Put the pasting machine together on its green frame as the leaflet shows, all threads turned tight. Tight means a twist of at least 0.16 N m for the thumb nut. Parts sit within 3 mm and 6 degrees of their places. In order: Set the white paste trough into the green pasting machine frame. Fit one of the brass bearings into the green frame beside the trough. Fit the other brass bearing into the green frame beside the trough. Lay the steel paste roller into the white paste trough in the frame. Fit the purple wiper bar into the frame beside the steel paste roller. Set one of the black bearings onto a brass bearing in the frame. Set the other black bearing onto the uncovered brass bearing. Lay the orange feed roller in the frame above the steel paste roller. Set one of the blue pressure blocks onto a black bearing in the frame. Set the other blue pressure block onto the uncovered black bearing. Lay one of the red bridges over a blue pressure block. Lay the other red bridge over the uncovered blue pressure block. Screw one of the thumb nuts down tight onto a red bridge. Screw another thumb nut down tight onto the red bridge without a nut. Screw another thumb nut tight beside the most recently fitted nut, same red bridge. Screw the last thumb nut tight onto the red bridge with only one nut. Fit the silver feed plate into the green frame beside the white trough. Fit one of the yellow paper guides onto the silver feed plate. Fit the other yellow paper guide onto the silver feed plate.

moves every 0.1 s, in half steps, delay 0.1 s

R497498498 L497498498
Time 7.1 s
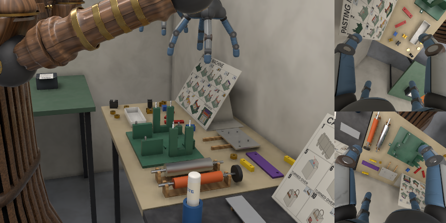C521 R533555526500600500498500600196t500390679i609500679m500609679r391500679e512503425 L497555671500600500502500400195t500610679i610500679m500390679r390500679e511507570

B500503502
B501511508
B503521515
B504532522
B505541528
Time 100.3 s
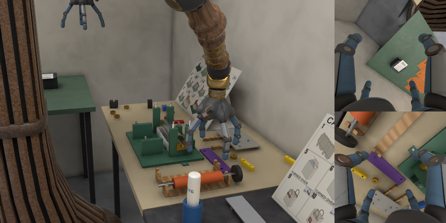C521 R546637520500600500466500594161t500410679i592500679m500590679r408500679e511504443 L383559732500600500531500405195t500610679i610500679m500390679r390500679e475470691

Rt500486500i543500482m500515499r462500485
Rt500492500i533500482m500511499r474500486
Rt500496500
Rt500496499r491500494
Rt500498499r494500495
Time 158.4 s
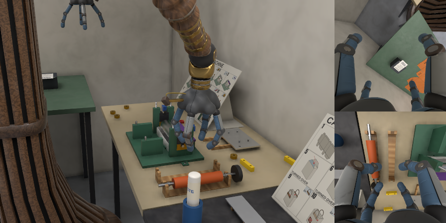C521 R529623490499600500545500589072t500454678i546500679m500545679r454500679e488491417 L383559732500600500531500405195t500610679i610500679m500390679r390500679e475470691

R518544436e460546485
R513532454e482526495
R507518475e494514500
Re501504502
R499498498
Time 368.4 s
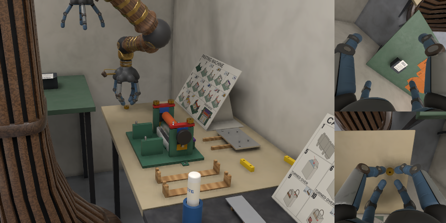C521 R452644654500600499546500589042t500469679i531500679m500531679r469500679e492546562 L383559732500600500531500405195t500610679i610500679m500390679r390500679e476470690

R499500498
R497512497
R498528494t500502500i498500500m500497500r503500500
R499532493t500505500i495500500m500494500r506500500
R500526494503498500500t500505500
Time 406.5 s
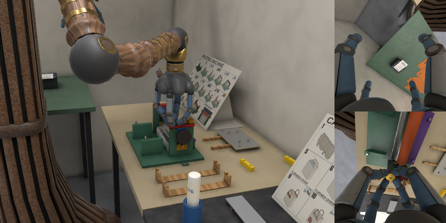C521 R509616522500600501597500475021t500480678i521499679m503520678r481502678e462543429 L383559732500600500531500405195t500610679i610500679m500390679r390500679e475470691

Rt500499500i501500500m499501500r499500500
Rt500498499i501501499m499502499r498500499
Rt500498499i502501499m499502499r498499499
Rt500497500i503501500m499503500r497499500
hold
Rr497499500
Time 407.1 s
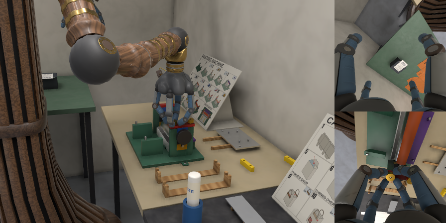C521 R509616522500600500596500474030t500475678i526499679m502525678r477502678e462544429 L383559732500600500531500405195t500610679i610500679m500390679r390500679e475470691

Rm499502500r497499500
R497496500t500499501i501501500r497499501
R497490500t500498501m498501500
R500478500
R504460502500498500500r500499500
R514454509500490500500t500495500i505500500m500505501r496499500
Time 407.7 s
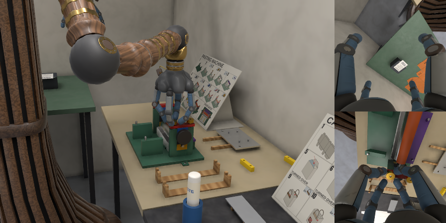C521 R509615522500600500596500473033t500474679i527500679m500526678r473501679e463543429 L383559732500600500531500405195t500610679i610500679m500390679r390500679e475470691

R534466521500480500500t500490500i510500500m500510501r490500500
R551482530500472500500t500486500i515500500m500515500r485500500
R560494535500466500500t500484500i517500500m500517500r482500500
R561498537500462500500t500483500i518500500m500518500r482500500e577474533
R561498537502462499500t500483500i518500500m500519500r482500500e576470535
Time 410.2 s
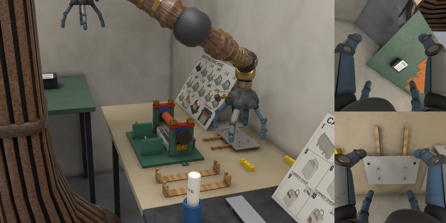C521 R577641562499600500546501589173t500403679i596500679m500596679r404500679e518531485 L383560732500600500531500405195t500610679i610500679m500390679r390500679e475470691

hold
hold
R498520504500498500500
R497542505t500504500i498500500m500499500r502500500
R495544504t500510500i493500500m500493500r507500500
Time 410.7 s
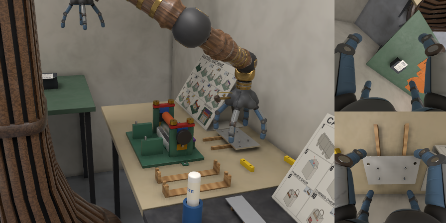C521 R577643562500600500546500589173t500403679i596500679m500596679r404500679e518532486 L383559732500600500531500405195t500610679i610500679m500390679r390500679e475470691

R497532500t500512500i489500500m500489500r511500500
R499516498i489500500m500489500r511500500
Rt500494500i500501500m500501500r500499500
Rt500497501i497501501m501498501r504498501
R497500497t500502501i492502501m502493501r509498501
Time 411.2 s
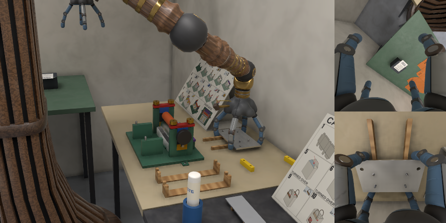C521 R577650563500600500546500589156t500413679i588499679m499588679r411502679e516535490 L383560732500600500531500405195t500610679i610500679m500390679r390500679e475470691

Rt500507501i487501501m501487501r513499501
hold
Rt500506500r509499501
Rr508498501
hold
Ri491503501m503490501r508497501
hold
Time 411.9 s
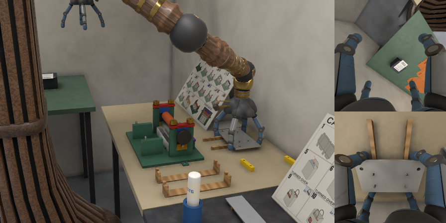C521 R577650563500600500546500589156t500411680i586498679m498586680r415502680e516536490 L383560732500600500531500405195t500610679i610500679m500390679r390500679e475470691

hold
hold
Ri491504500r509496500
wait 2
R499478496e507486499
R493456495500498500500e511478485
R476438491i491505501m504491501r508495501e506476465
R455428489e500478449
R436422485e497478439
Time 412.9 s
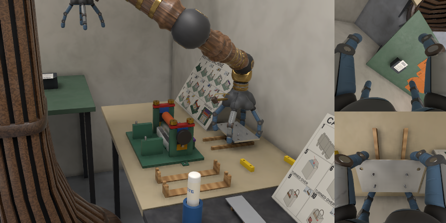C521 R574641562500600500545500589156t500411679i586499679m498586680r414501680e517532484 L383559732500600500531500405195t500610679i610500679m500390679r390500679e475470691

R426420483e493478437
R423420482e491478441
R423422482e492478448
R427428484e491480457
R436434485e492480464
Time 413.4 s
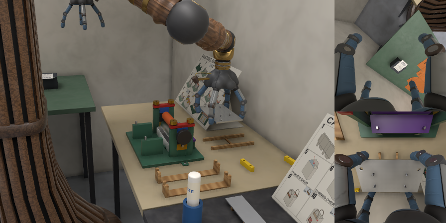C521 R553620558501600500545499589156t500411679i586499680m498586680r414501680e514526465 L383559732500600500531500405195t500610679i610500679m500390679r390500679e475470691

R450450488i491506501m505491500r509494500e496484477
R461466492e498490486
R464472492e498494489
R462474491e497494487
R458478489e494496487
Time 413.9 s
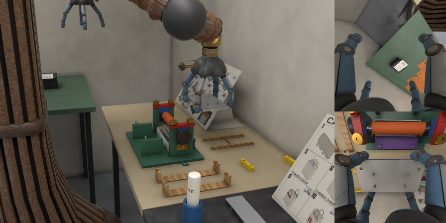C521 R541608556501600500545500589156t500410679i586499680m498586680r415500680e512522457 L383559732500600500531500405195t500610679i610500679m500390679r390500679e475470691

R454484487e491500487
R454490490e489504488
R452496491m506491500r508494500e489506488
R433502484e483510480
R409504479e475514474
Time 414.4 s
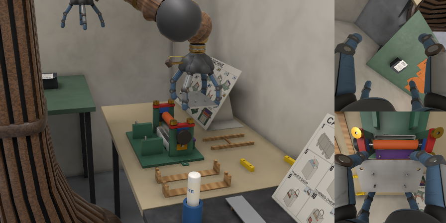C521 R528606553500600500545500589156t500410679i586499680m498586679r414500680e508522452 L383559732500600500531500405195t500610679i610500679m500390679r390500679e475470691

R397502476e469516471
R392502475e469516474
R391504476e469518477
R395506478e470518481
R411508480e477516486
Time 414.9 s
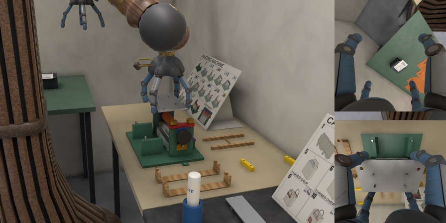C521 R502607547501600500545499589156t500410679i586499680m498586679r414500679e499527443 L383559732500600500531500405195t500610679i610500679m500390679r390500679e475470691

R430512484t500506501i491506500m507491501
R453520488
R469532492
R482560495
R492580497
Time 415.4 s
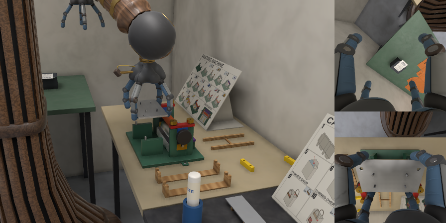C521 R485615544500600500545500589156t500410680i586499680m499586680r415500679e493531441 L383559732500600500531500405195t500610679i610500679m500390679r390500679e475470691

R497572497
R497550497
R497522497
R499502498
hold
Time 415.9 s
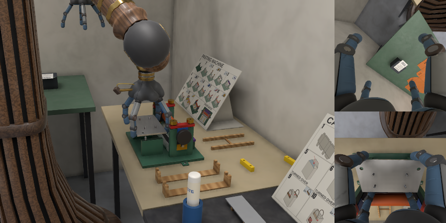C521 R484630543500600500545500589156t500410680i586499679m499586680r415500679e490536442 L383559732500600500531500405195t500610679i610500679m500390679r390500679e475470691

hold
R502500499
R503502500
R506504500
R507504502
R504504502
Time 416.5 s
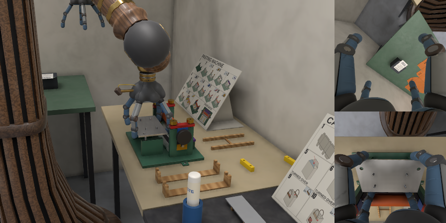C521 R485631544500600500545500589156t500410680i586499680m499586680r415500679e490537442 L383559732500600500531500405195t500610679i610500679m500390679r390500679e475470691

R503504500500498500500
R502506499
R499508498
R497508500
R499508498
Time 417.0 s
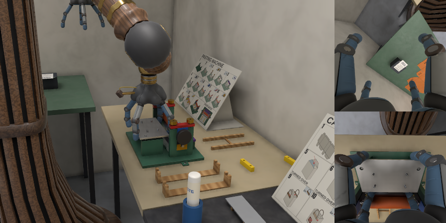C521 R486633544500600500544500590156t500410680i586499679m499586680r415500679e491537443 L383559732500600500531500405195t500610679i610500679m500390679r390500679e475470691

R499508498i490507500m508491500r508493500
R499508498
R499506498
hold
hold
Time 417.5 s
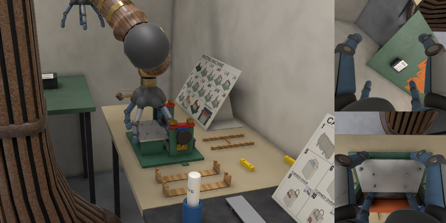C521 R486636544500600500544500590156t500410680i586499679m499586679r415500679e490538444 L383559732500600500531500405195t500610679i610500679m500390679r390500679e475470691

hold
R499500498t500505501i493504501m504493501r506496501
Rt500502500i498502500m502498500r502498500
Rt500499500i501500500m500501500r499500500
Rt500499500i501500500m500501500r499500500
Rt500498500i502501500m501502500r498500500
Rt500498500i502501500m501503500r497499500
Ri502501500
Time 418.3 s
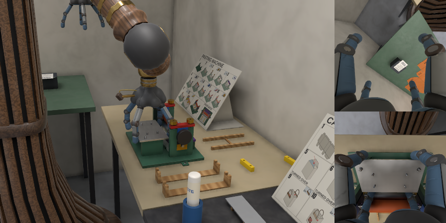C521 R486636544500600500544500590162t500407679i589498679m499588679r413500680e490538444 L383559732500600500531500405195t500610679i610500679m500390679r390500679e475470691

Rt500499500
Rm500502500r498500500
Rr497500500
R499498498
R499492498
R500482500r498501499
R500462500
R499440498
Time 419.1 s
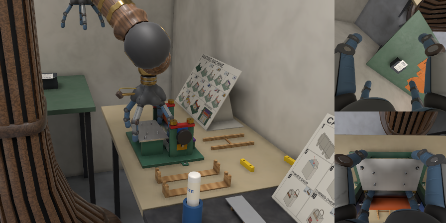C521 R486633544500600500544500590164t500406680i590499679m499590680r411499680e490537443 L383559732500600500531500405195t500610679i610500679m500390679r390500679e475470691

R499418498t500501500
R502406496500502500500t500505499i498501499m501500499r502500499
R512418492500508500500t500510499i493501499m501494499r508500499
R523440490500512500500t500512500i489501500m501490500r512500500
R532464488500516500500t500510500i487501500m500488500r513500500
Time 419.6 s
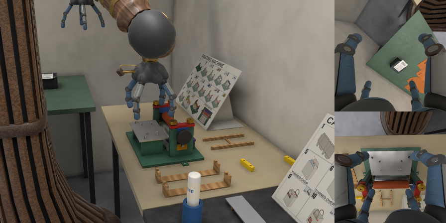C521 R488611543500600500547500588153t500414679i585499678m500587679r415500678e493531440 L383559732500600500531500405195t500610679i610500679m500390679r390500679e475470691

R539478484501520502500i487500500m500488500r513500500
R552486478501526502500t500504500i488500500m500488500r513500500
R565490474500532500500t500505500i488500500m500488500r512500500
R573496473502536499500t500507500i488500500m500488500r512500500
R574498472503536500500t500508500i488500500m500488500r512500500
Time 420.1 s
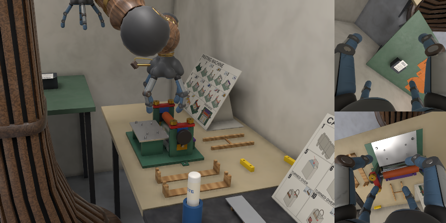C521 R501606539499600501565500576127t500424679i568500679m500570679r432500679e490528435 L383559732500600500531500405195t500610679i610500679m500390679r390500679e475470691

R574498472503536500500t500511500i488500500m500488500r512500500
R574500472503536497500t500512500i488500500m500488500r512500500
R573500473502536496500t500512500i488500500m500488500r511500500
R573498473500536497500t500512500i488500500m500488500r511500500
R573498473502536499500t500512500i488500500m500488500r511500500
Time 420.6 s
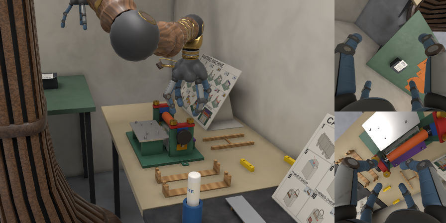C521 R524606531500600503589498545088t500442679i548500679m500550679r452500679e484530432 L383559732500600500531500405195t500610679i610500679m500390679r390500679e475470691

R573500473503536497500t500512500i488500500m500487500r511500500e502504506
R573500473502536496500t500512500i489500500m500487500r511500500
R573498473500536497500t500512500i495500500m500494500r505500500
R568500475500534497500t500512500i496500500m500495500r505500500
R564504476502530496500t500503499i494500498m500494498r505500498
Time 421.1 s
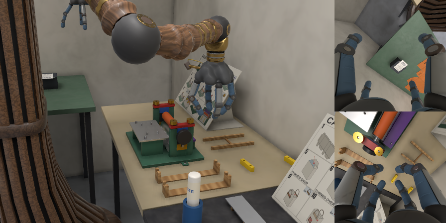C521 R545606523502600504599497512053t500462679i534500679m500534679r466500679e485532434 L383559732500600500531500405195t500610679i610500679m500390679r390500679e475470691

R548508482502524496500t500502500i498500500m500498500r502500500
R535512488500518497500t500502500i499500500m500498500r501500500
R528516489500514497500t500506499i496500499m500495498r504500499
R526522490500514497500t500501500i501500500m500500499r499500500
R529540488502516499500t500501500m500502500r499500500e507512517
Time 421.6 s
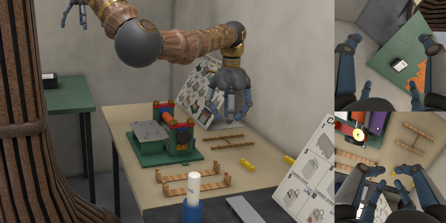C521 R557610519504600504600496493042t500468679i530500678m500530678r469500678e486535437 L383559732500600500531500405195t500610679i610500679m500390679r390500679e475470691

R535558488502518499500i503500501r498500501e507516523
R542574484500520497500m500502501e506526532
R545586482500522497500e507532539
R544588483500522497500e509534543
R541584486500522497500e509530543
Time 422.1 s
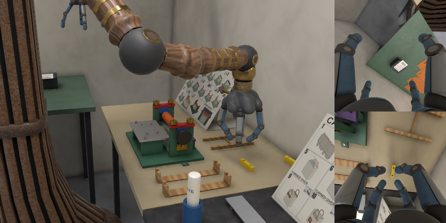C521 R568627515505600504597496475043t500469679i531500679m500532679r468500679e487541444 L383559732500600500531500405195t500610679i610500679m500390679r390500679e475470691

R528566489500516497500e508522536
R516544494499508496500e506514524
R506522495
hold
R497498500
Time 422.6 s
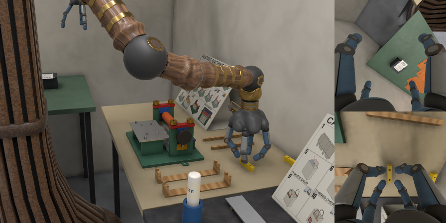C521 R575643513507600503593495463043t500469679i531500679m500532679r468500679e488546451 L383559732500600500531500405195t500610679i610500679m500390679r390500679e475470691

hold
hold
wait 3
R498498501
hold
hold
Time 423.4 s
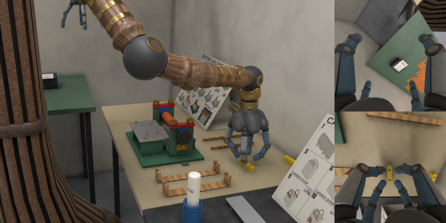C521 R575643513507600503593494463043t500469679i531500679m500532679r468500679e488546451 L383559732500600500531500405195t500610679i610500679m500390679r390500679e475470691

hold
R497514500500502500500
R496528498t500502500i497500500m500498500r503500500
R496530498t500504500i495500500m500495500r505500500
R499522498502500499500t500504500i495500500r505500500
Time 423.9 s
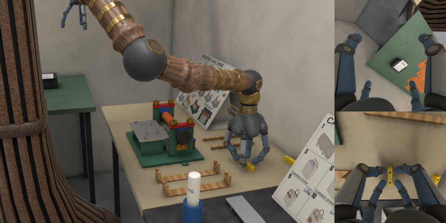C521 R575648513507600503592495462041t500470679i530500679m500531679r470500679e488548453 L383559732500600500531500405195t500610679i610500679m500390679r390500679e475470691

R497512500t500504500i495500500m500495500r505500500
R497502500t500504500i495500500m500495500r505500500
Rt500504500i495500500m500495500r505500500
Rt500504500i495500500m500495500r505500500
Rt500504500i494500500m500495500r505500500
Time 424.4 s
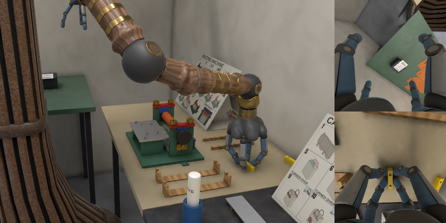C521 R575650513507600503592494462027t500477679i523500679m500523679r477500679e487549454 L383559732500600500531500405195t500610679i610500679m500390679r390500679e475470691

Rt500501500i498500499m500499499r501500499
Rt500503498i494500496m500494496r505500496
Rt500506496i490499494m499490494r510500494
hold
Rr509501496
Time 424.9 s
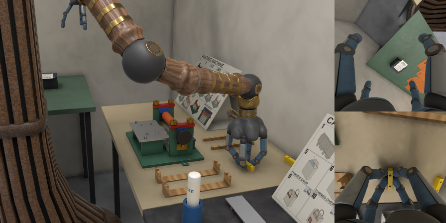C521 R575650513507600503592494462022t500479678i520501678m501520678r479499678e487549454 L383559732500600500531500405195t500610679i610500679m500390679r390500679e475470691

Rr508502497
R499496498i492498496m498493497r507503497
R499482498i492497496
R494466500
R478452509500492500500e501484480
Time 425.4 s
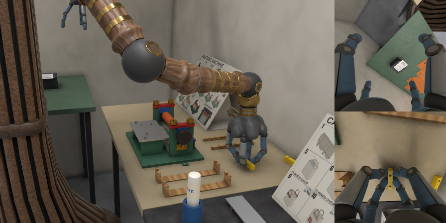C521 R575648513508600504592494462021t500479678i520501678m501520678r480499678e487549453 L383559732500600500531500405195t500610679i610500679m500390679r390500679e475470691

R461442516500482500500e498480470
R446434521500476500500e491480465
R433428527501470502500i492495496m496494497r507505497e491478465
R429424528500468503500e494474466
R429426528500468503500e498474470
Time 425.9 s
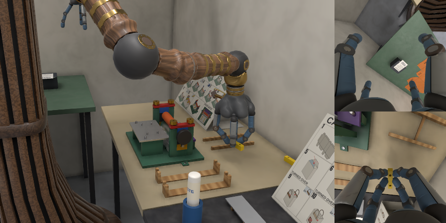C521 R562630519507600505598494482020t500480677i519502678m502519677r481498678e483544444 L383559732500600500531500405195t500610679i610500679m500390679r390500679e475470691

R432428528500470503500i493493496e502474475
R436434527500472503500e504474480
R451450520498478501500e507478486
R464464513500484503500m495494497r507507496
R467468513501484502500
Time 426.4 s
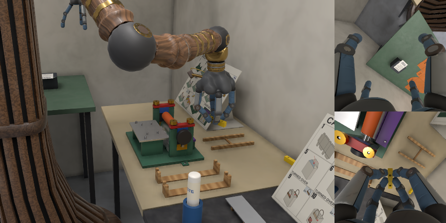C521 R546613526506600506600494507020t500480677i519502677m502519677r481498678e482537436 L383559732500600500531500405195t500610679i610500679m500390679r390500679e475470691

R464466516501482502500
R462472515500484500500
R462482515500484500500m493494497
R452490518500480503500
R443494523500476503500
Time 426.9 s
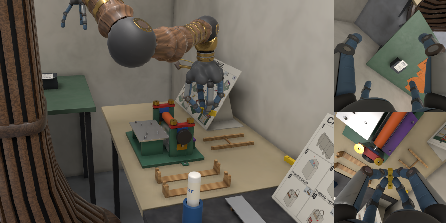C521 R536607530505600507597494523020t500480677i519502677m502519677r481499677e482534434 L383559732500600500531500405195t500610679i610500679m500390679r390500679e475470691

R449496521500476500500
R456500517500480500500e508492501
R448504522500476500500
R432508528500470500500
R423514531501466502500
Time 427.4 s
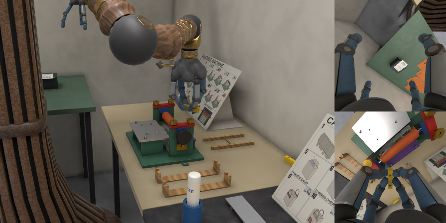C521 R521607537503600508589494546020t500480677i519502677m502519677r481499677e483533433 L383559732500600500531500405195t500610679i610500679m500390679r390500679e475470691

R420522533501464502500
R420526533500464500500
R420528533500464500500
R420530533500464500500
R420530533501464502500
